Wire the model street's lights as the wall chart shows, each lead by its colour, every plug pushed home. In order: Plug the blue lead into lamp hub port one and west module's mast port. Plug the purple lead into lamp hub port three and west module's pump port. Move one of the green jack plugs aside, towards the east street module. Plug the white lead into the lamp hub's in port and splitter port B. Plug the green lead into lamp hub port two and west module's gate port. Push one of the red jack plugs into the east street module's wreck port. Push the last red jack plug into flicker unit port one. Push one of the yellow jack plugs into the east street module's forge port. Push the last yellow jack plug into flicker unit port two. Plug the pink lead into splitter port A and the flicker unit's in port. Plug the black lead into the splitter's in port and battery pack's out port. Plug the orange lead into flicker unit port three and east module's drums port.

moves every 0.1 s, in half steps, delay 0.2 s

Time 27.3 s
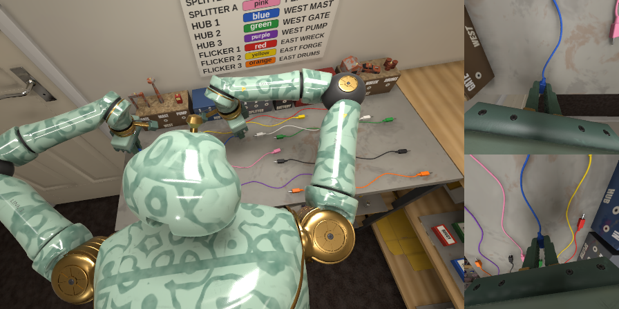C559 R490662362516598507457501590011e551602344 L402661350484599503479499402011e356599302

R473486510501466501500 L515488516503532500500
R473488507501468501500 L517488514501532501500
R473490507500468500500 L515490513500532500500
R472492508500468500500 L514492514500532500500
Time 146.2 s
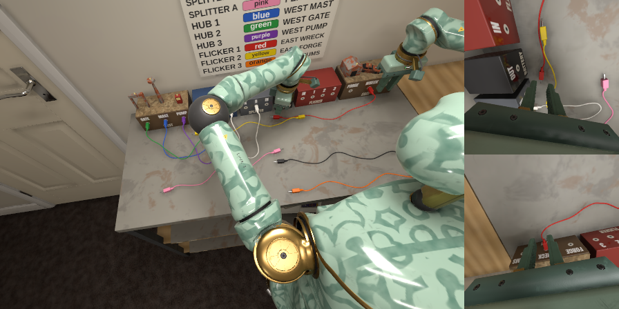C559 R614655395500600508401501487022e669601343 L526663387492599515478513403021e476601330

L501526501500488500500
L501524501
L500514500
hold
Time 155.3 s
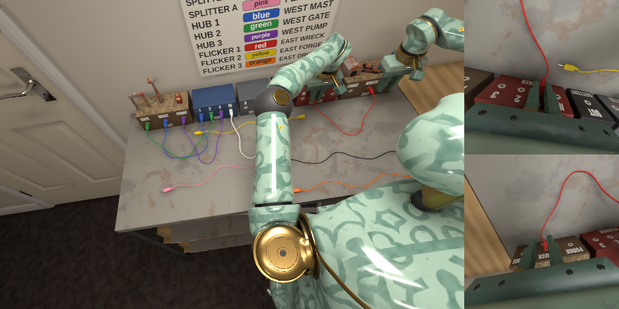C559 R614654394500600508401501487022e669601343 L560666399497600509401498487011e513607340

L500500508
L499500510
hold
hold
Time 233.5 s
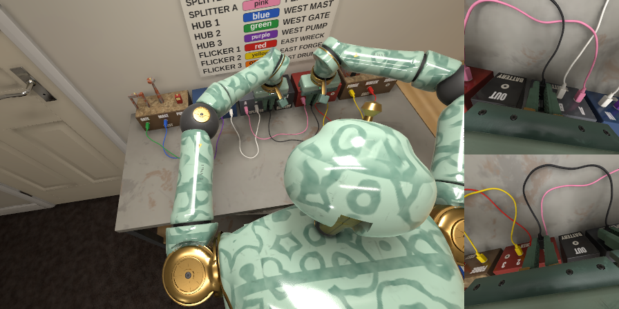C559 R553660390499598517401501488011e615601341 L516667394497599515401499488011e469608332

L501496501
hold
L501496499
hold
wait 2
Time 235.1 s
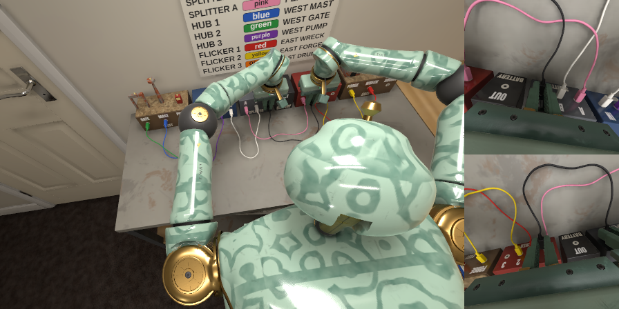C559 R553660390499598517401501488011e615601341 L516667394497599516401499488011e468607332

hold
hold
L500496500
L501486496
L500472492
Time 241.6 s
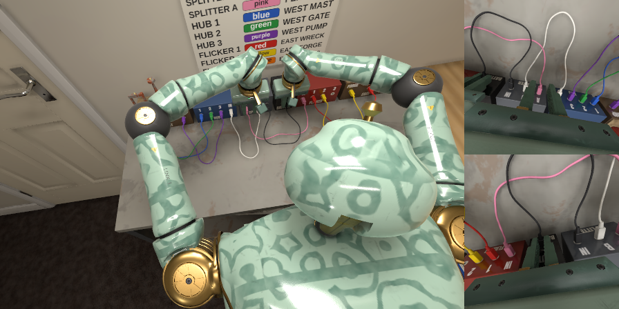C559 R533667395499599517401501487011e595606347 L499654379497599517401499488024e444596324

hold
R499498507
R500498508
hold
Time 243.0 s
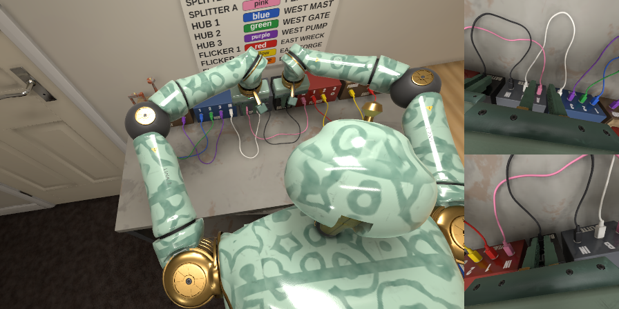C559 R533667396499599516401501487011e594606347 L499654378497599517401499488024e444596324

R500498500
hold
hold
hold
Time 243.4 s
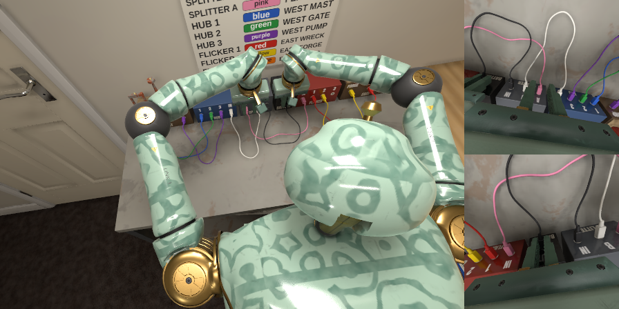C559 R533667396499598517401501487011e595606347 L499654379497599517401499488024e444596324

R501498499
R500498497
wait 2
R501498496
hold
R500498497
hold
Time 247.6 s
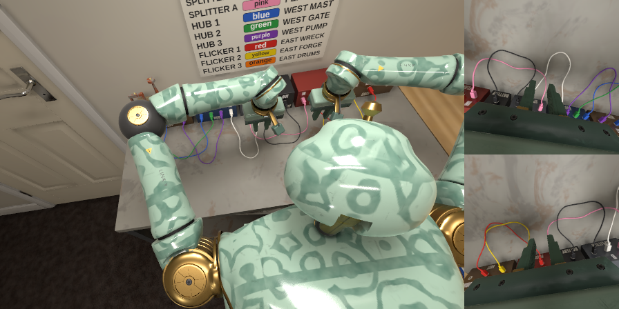C559 R560654365499598518400500493024e631597330 L509654357496598517402499482024e444592322

R580500450497528500500 L529502446500474500500
R578502454499530499500 L527502448500472500500
R578504454499532499500 L527504451499468499500
R572504457497534500500 L529504455499468499500
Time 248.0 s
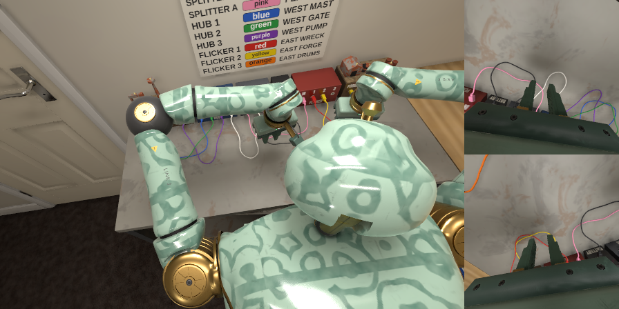C559 R574655356501598517400500509024e642600322 L515654347493598516406499467024e448590323

R570504457497534500500 L526506458500468500500
R565504461499534499500 L524506459500468500500
R563504464499534499500 L524506462500468500500
R560504467499536499500 L522506465500468500500
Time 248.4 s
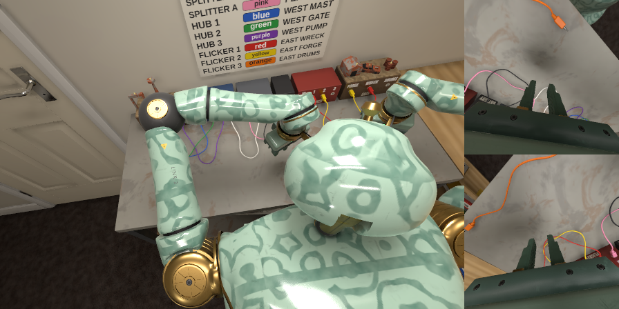C559 R590656347505599516406499533024e655606309 L521655338490598514417499445024e455590324

R555506468499536499500 L520506466500468500500
R551508469497534500500 L519506468499468499500
R551506472497534500500 L519508470499468499500
R547506474499534499500 L517508472500468500500
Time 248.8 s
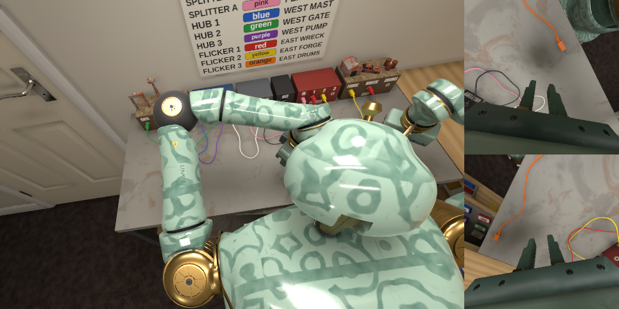C559 R603657340509599514417500556024e662614297 L526657330486598511433499426024e462591326

R544508473499534499500 L516508473500468500500
R543508475499534499500 L514508475500468500500
R540508478499534499500 L514510477500468500500
R538508479499534499500 L514510477500468500500
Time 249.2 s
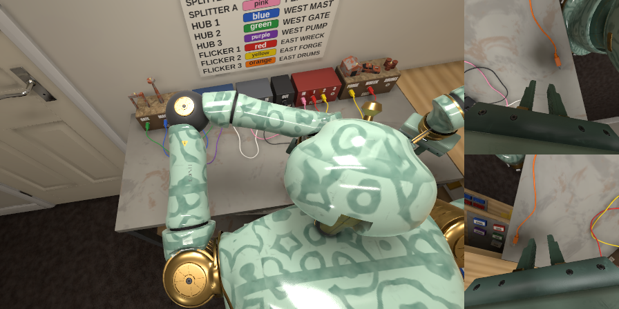C559 R614659334511599510434500575024e665623287 L530658324484598507453499412024e467593327

R536510479497534500500e505516465 L513510479500468500500e517522509
R534512480497534500500 L513512479500468500500
R533512482499534499500 L511514480500468500500
R528514483499534499500e502506467 L510516482500468500500e506510506
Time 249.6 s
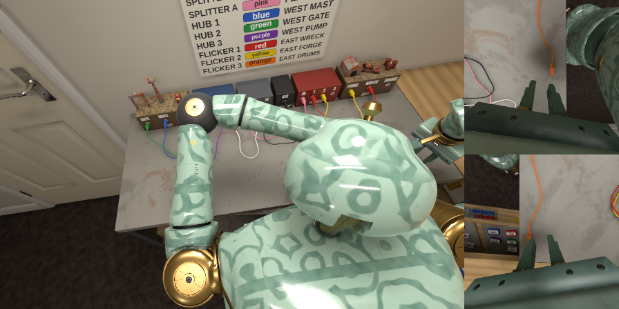C559 R622661329513599506455501590024e666629279 L533661319483598504476499403024e471597328

R524518485500532500500 L509518483501468499500e510522507
R520522486500526500500e500500472 L506520486500474500500
R516522490500520500500 L504522490500480500500
R511522492500512500500 L500524492
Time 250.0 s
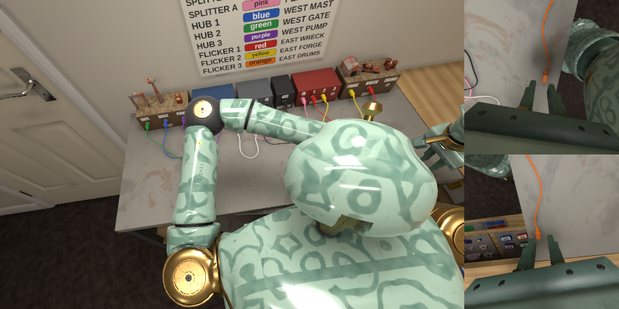C559 R629665326514599501480501598024e667631272 L535665315483599500501500400024e474601330

R507524493e500500486 L499524493500496500500
R503514497 L499514499
hold
hold
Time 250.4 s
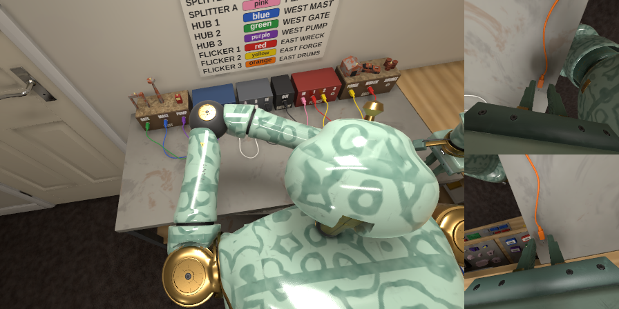C559 R632670324514599500490502599024e667631267 L536670314483598498511500401024e475605331

hold
R500502500 L499502499
R500506500 L496506499
R499510499 L494510500500502500500
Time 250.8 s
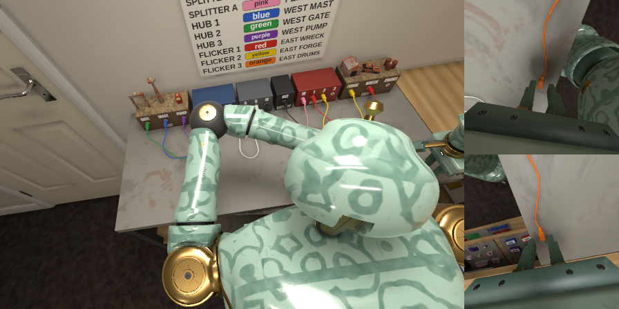C559 R632670324514599500489502599024e667631266 L535670314483598498511500401024e475606331

R499514499501500499500 L493512499
R499516499 L493514499
R500516500 L493516499
R500516500 L494514500
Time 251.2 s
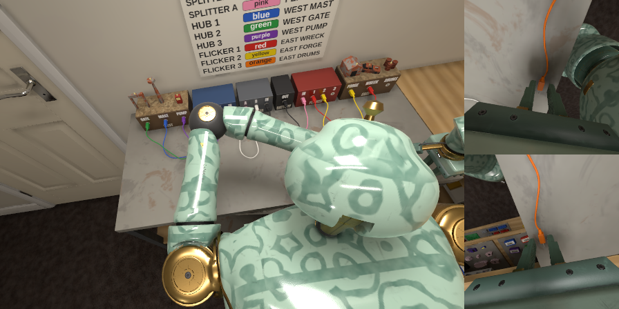C559 R632674324514599501489501599024e666631266 L534673313483598498510500400024e474607331

R500514500 L496512499
R500510500 L496508499
R501506499 L499506499
hold
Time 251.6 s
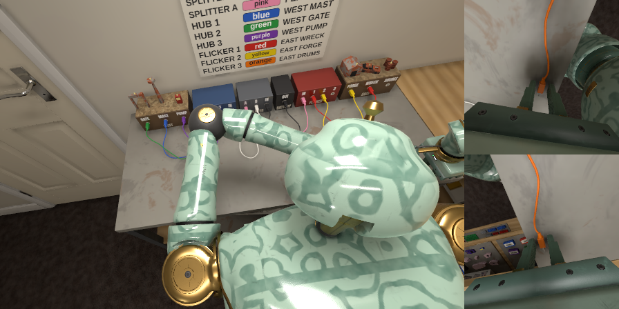C559 R632677324514599500489501599024e666632265 L533676313483598498510500400024e474609332

hold
hold
R500498500500500500476 L499500499499500499476
hold
hold
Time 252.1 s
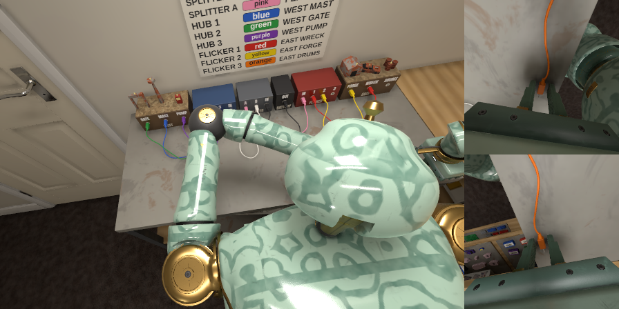C559 R632677324514599501489501599024e666632265 L533677313483598498510500400024e474609332

L500498500
hold
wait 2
R499484501 L500484500
R496466504 L499466504
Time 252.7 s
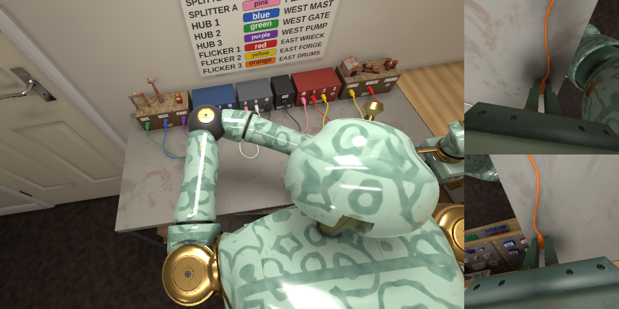C559 R632677324514599500489501599011e666632265 L533677314483599497510499400011e473610332

R490452510 L496450513501502501500e490472496
R484444518500494500500 L496442521500506500500
R479446527500484500500 L496444527500516500500
R473452527499474499500 L494452528500526500500
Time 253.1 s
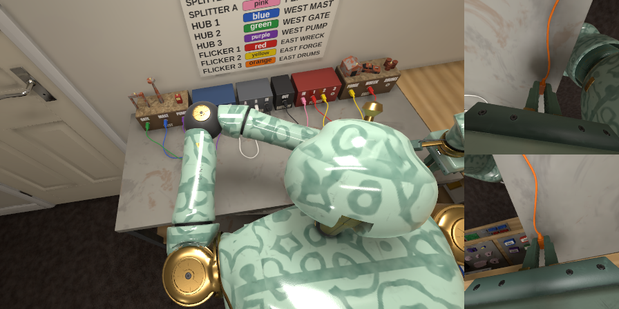C559 R630668327514599501487501599011e667630271 L532667316484599498507499400011e471604331

R471460528500468500500 L494462528501530501500
R471468528500466500500 L494468528501532501500
R471472528500468500500 L496472530500532500500
R471476528500468500500 L496476530500532500500
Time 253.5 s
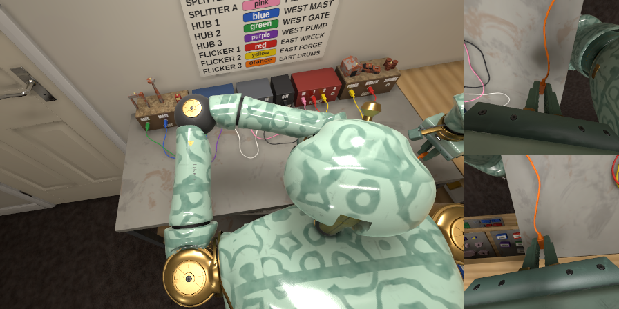C559 R625660332514599503469501595011e666626279 L531659322483599501489499401011e469597329

R471480528500468500500 L494478531500530500500
R471482528500468500500 L496480530500530500500
R470482529501468501500 L496482530501530499500
R469482528501468501500 L495484532503532500500
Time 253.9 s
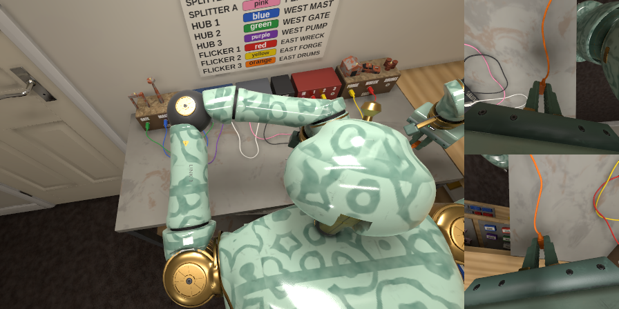C559 R617654339513599507444502583011e664621291 L530653329484599505463499407011e467591326

R469484528500468500500 L495484532501532501500
R467484529500468500500 L494486531500530500500
R467486529500468500500e486480534 L493488532500530500500
R466486531501468501500 L494486534500532500500
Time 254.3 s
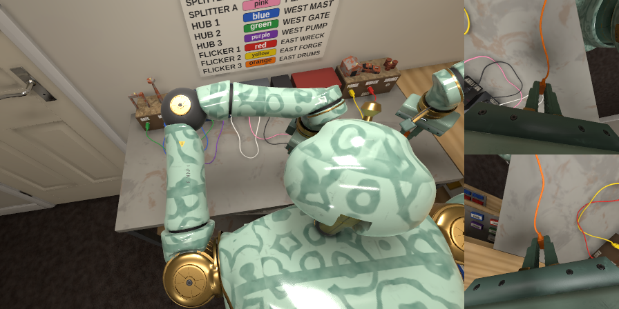C559 R611651345511599509427502569011e662619298 L529650336485599509444499417011e466589325

R466486531501468501500 L495486532501532499500
R464490532500468500500 L494490534501530499500
R462490535500468500500 L494490537501530501500
R462490535501468501500 L494490537501530501500
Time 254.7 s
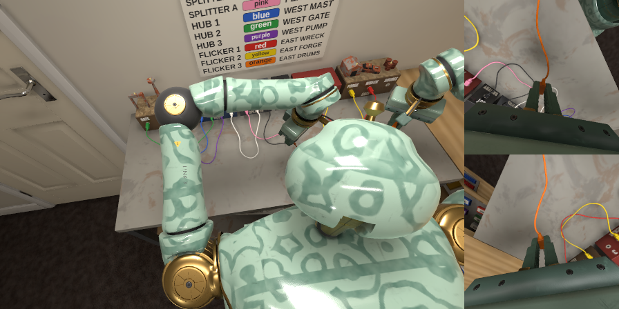C559 R604648352508599512413501549011e658615306 L528648343488599512426500433011e463587324

R460490536503468500500 L494490540500532500500
R459492538501468499500 L494492542500532500500
R454492542500468500500 L491492545500532500500
R452492545501468501500 L493492547501530499500
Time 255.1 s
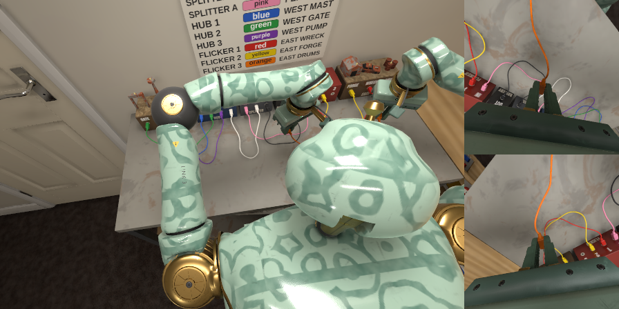C559 R595647360505599514403502526011e652612314 L527646352491599515412499452011e462587323

R447492549501468501500 L491492551501530499500
R446494550501468501500 L490494555501530501500
R452496548501474501500 L491496551501524501500
R459496541503480500500 L494496542501518499500
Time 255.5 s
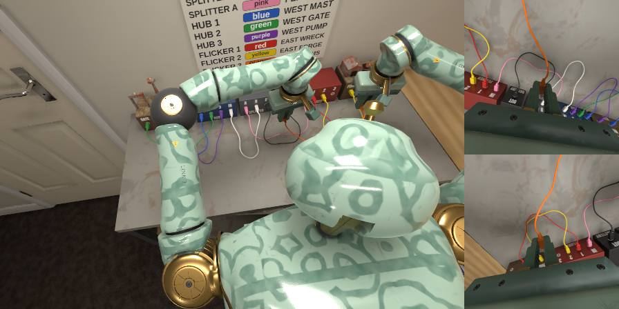C559 R584645371502599514400501502011e644609324 L525645363495599516403499474011e461588324

R469498528501488499500 L497498531501512499500
R477498520500494500500 L497498520501508501500
R490500510 L500500508501504501500
R497498500501498501500
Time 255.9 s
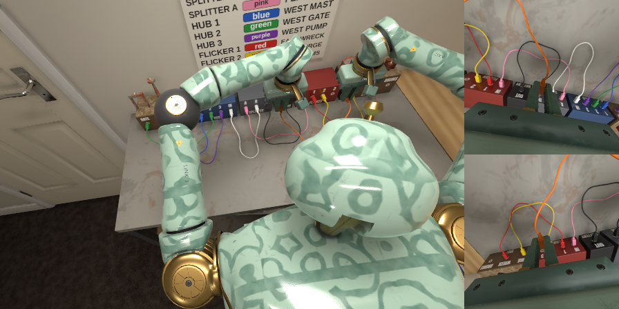C559 R575645379500599514401502489011e635607331 L523644372497599517401500487011e462589325

R500498497 L499498499
hold
hold
hold
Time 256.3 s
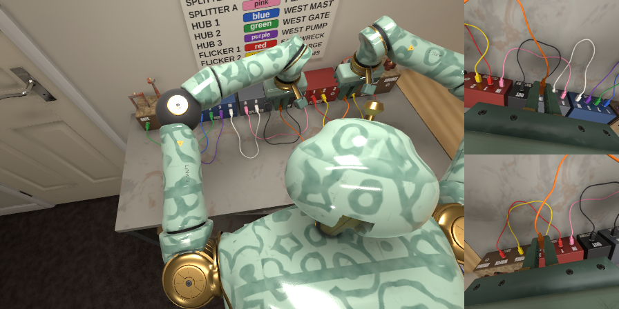C559 R574645379499599514401501487011e634608332 L523644373497598517401499488011e463590325

B500497500
B501489500
B502477500
L506500500 B503465500
B504455500
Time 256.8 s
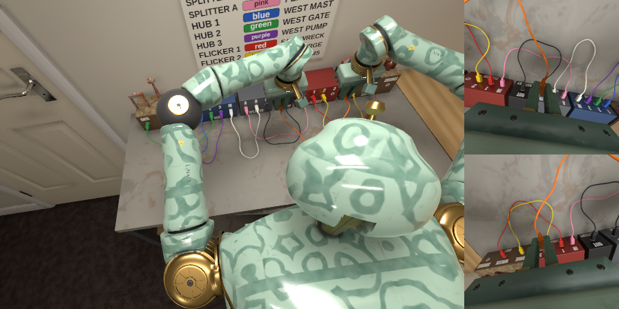C559 R576645380500599514401501487011e636608333 L525644373497598517401500488011e465589325

B504447500
B504442500
B505441500
B505442500
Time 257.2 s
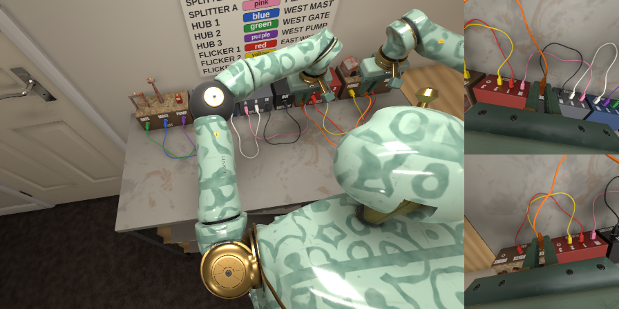C559 R594645384499599514401501487011e654608337 L543645377497598517401499488011e483590329

B504445500
B504452500
B503460500
B502472500
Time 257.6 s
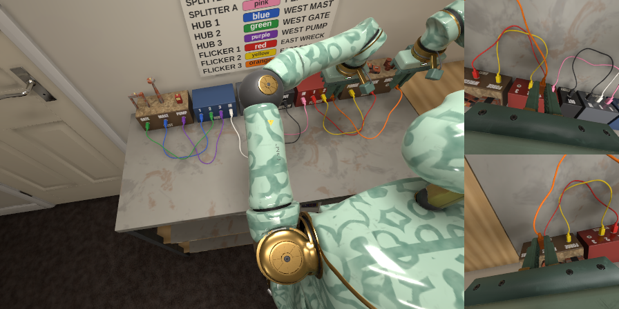C559 R622645390499599514401501487011e684608343 L571645383497598517401499488011e513590336

B502483500
hold
hold
hold
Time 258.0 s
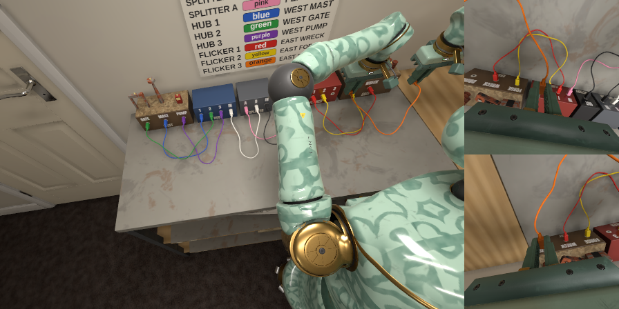C559 R632645392499599514401501487011e692608345 L581644385497598517401499488011e520590337

hold
hold
hold
hold
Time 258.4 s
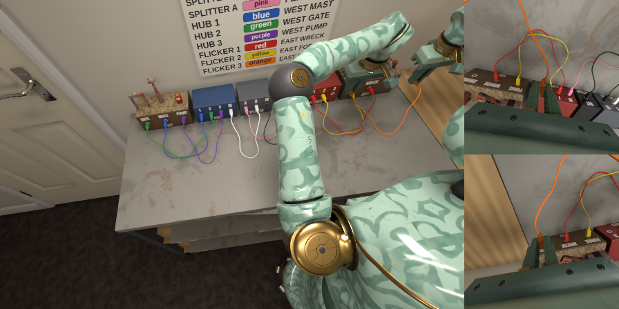C559 R632645392499599514401501487011e692608345 L581644385497598517401499488011e521590337

hold
R500500500 L500500500
R500510506 L499510504
R498522513 L497522511
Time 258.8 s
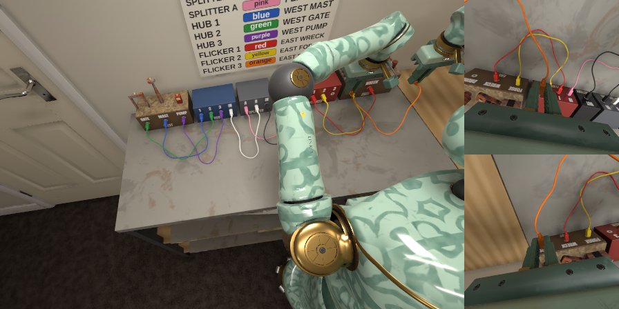C559 R632645392499599514401501487011e692608345 L581644385497598517401499488011e521590337

R498536518 L497536517
R498546521 L497548520
R497554520 L497556520
R497558520 L497560517
